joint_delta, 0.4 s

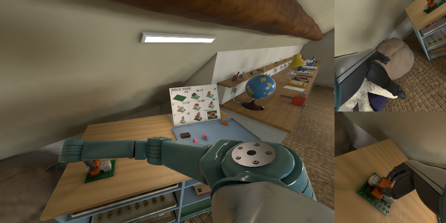R joints 68 16 -57 75 15 -94 78, 654 -172 70, 0 -1 -100, 80 -60 1, 25, tips 16 26 124, 24 67 125, 6 66 125. L joints -3 64 34 123 75 -80 2, 431 419 193, 0 0 -100, -96 29 0, 96, tips 15 12 123, 21 -106 124, 4 -106 125. Torso joints 210. Base. Head -55 30. Camera 161 -74 567, 49 -71 -51, -82 -57 0

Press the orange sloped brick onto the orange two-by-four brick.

R494497498488495513502485t503532488i498485495m499484493 L502502497499500501501500 B500500500
